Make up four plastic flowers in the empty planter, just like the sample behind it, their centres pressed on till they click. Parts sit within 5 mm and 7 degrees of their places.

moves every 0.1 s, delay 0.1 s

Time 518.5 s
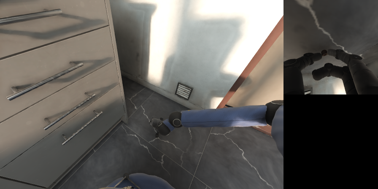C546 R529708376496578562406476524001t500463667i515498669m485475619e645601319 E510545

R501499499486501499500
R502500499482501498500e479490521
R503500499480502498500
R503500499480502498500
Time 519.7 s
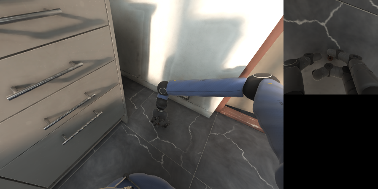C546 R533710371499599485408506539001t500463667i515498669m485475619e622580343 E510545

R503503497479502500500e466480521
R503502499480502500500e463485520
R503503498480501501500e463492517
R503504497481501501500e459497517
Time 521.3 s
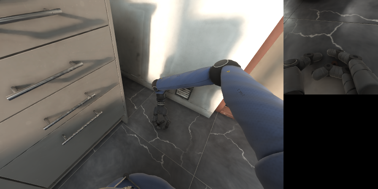C546 R535714367495576436410524535001t500463667i515498669m485474619e591575356 E510545

R500486500503500500500m500501500
R500492500505499500500
R500496500505499500500
R499497500505500500500
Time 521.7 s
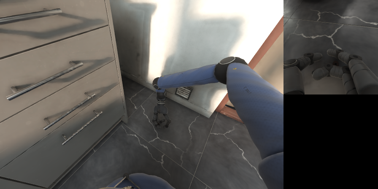C546 R535710368496580440409522536001t500463667i515498669m485475619e596571355 E510545

R499497500505500499500
R499497500505500499500
R499497500507499500500
R500497500509499500500
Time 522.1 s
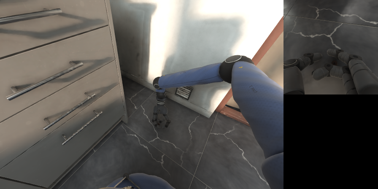C546 R535710368497585447409520537001t500463667i515498669m485475619e601569354 E510545

R499496500511499500500
R498496500513498500500e518490495
R498496501514498499500e517488494
R498496500514499499500e515489495
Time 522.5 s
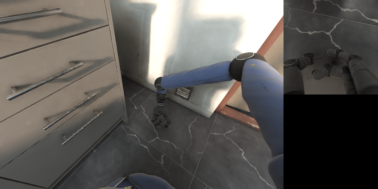C546 R534709368499593462408514537001t500463667i515498669m485475619e608564352 E510545

R499496500513499500500e516492494
R499497500512499501500
R498498500511499501500
R499498499510499500500
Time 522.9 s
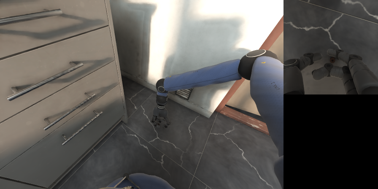C546 R533709369499598479408507538001t500463667i515498669m485475619e614561350 E510545

R499497500510499500500
R499498499509498500500
R499498499509499500500
R499498500510499500500
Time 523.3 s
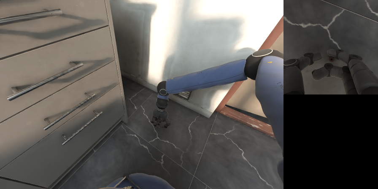C546 R533708369500600492407503537001t500463667i515498669m485475619e618560348 E510545

R499498500510499500500
R499498500510499500500e504498498
R499499499510499500500
R499498499510499500500
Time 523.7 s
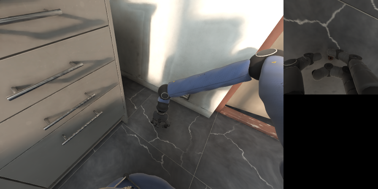C546 R533708370500600507406498535001t500463667i515498669m485475619e620559347 E510545

R499498499509499501500
R499498500508499501500
R499499499508499500500
R499499500508499500500
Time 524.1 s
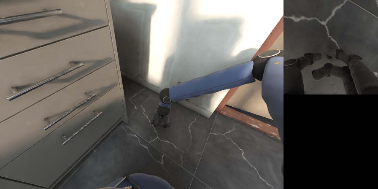C546 R532708370499598519406493533001t500463667i515498669m485475619e622560346 E510545

R499499499508499501500
R500499499507499501500
R499499499506499500500
R499499499506499500500
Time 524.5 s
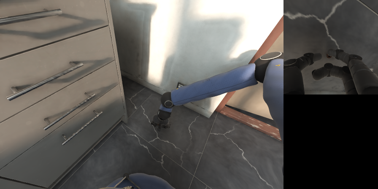C546 R532708370498596528406489531001t500463667i515498669m485475619e624562345 E510545

R499499499506500500500e503503500
R500499500506500500500
R499499500506499500500
R499499499506499501500e511514492
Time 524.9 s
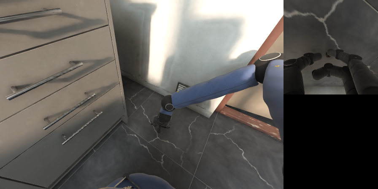C546 R531707370498593536405486529001t500463667i515498669m485475619e624563344 E510545

R499499499506499501500e515520489
R500499500506500500500e514521490
R499500499507499500500
R499499500508499501500
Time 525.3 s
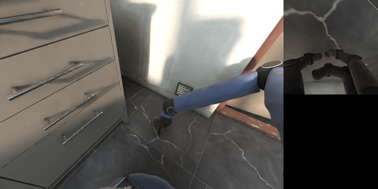C546 R531708370497590544405483527001t500463667i515498669m485475619e629570341 E510545

R500500499508499501500
R500499499508499501500
R498499499508499501500
R498500499508499501500e513518488
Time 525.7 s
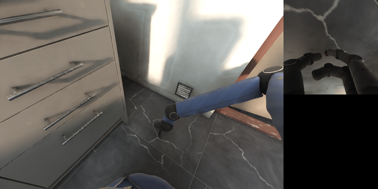C546 R531708370495584553405479523001t500463667i515498669m485475619e632574338 E510545

R499500499508499501500e517520485
R500500499509499501500e518517485
R499499500509499501500e512511489
R500500499509499501500e508507492
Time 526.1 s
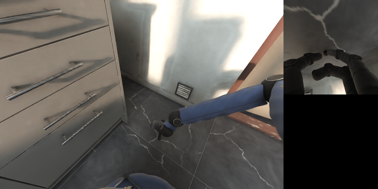C546 R530708370493578563405476519001t500463667i515498669m485475619e638581333 E510545

R498500499508499502500e502500499
R499500499508499502500e492494507
R498499499508499501500e483489515
R499499499507499501500e477487519
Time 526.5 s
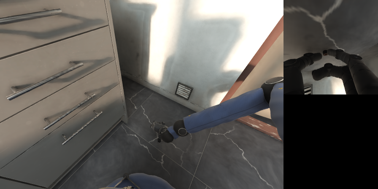C546 R530708370492571570405473516001t500463667i515498669m485475619e638581333 E510545

R501498500505499501500e480490516
hold
R499498501501500500500
hold
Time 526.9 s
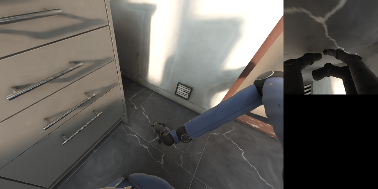C546 R530708370491567573405472514001t500463667i515498669m485475619e632577338 E510545

R499499500
Rt500495503
Rt500493503
hold
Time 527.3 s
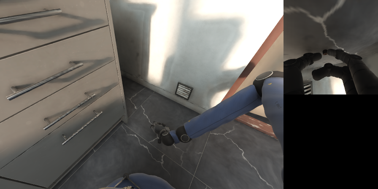C546 R530708370491567573405472514004t500461669i515498669m485475619e631577338 E510545

Rt500496501
hold
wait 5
R499500503e503505497
R499502506e508512492
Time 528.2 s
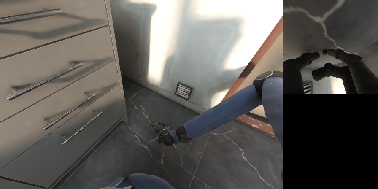C546 R530708370491567574405472514009t500455670i515498669m485475619e632578338 E510545

R499502507e511515489
R499502507e510515489
R499500507e509513490
R499500505e508512491
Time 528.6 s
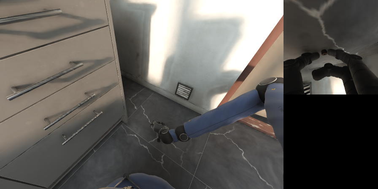C546 R529710373491567573405472514009t500455670i515498669m485475619e636584333 E510545

R500501502e507511492
R501501501t500501499e506511492
R500501500t500500499e503508495
Rt500498498e500503499
